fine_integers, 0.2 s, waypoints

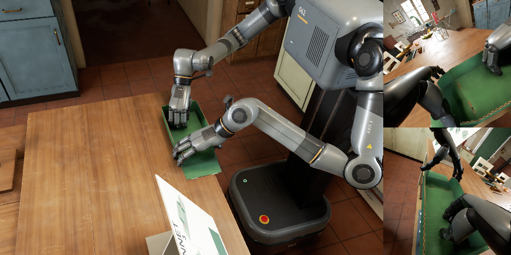R 504 -55 19, -10 1 -99, 55 83 -5, 22, tips 17 27 124, 25 66 124, 6 65 124, -14 67 121. L 506 117 41, 1 -19 -98, -100 -2 -1, 96, tips 16 26 115, 31 -122 113, 6 -124 113, -19 -120 114. Base. Camera 733 749 799, -22 -68 -70, -96 27 3
50439,-5539,1868,-8811,-29122,288,2208,1686,2697,12365,2523,6574,12430,560,6536,12377,-1434,6676,12118,50643,11704,4082,21442,-21094,2085,9600,1588,2569,11450,3084,-12158,11300,560,-12407,11314,-1930,-11974,11372,0,0,0

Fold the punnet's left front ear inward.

50423,-5659,351,-8787,-28823,603,3557,1699,2678,12360,2522,6663,12424,560,9237,12983,-1458,6741,12120,50972,11401,3682,21453,-21067,2046,9600,1686,2528,11482,3096,-12105,11312,560,-12398,11325,-1931,-11964,11383,-10,0,6
